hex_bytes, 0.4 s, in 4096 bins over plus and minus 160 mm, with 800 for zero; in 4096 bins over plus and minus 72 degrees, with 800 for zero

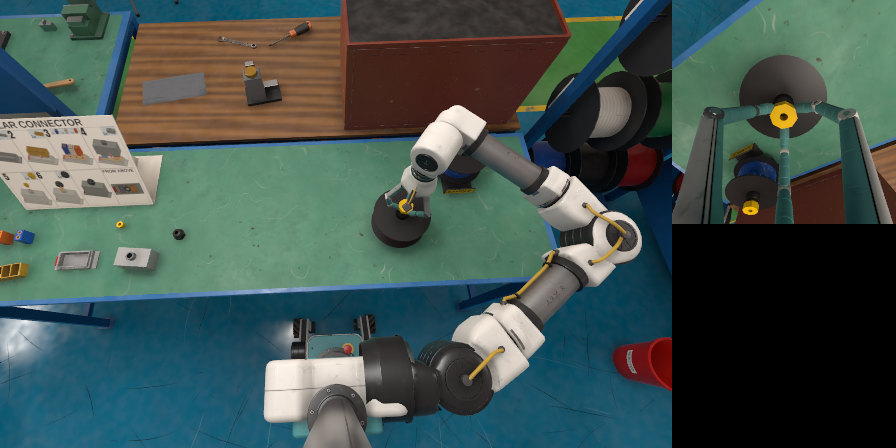R 192 832 374, 0 100 3, -55 -3 83, 33, tips 0 -23 198, 19 12 199, -19 12 199. Base. Camera 984, 0 93 36, 100 0 0

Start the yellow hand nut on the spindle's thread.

7FF7FD86E800800800D21800800800800800800800800800800800800
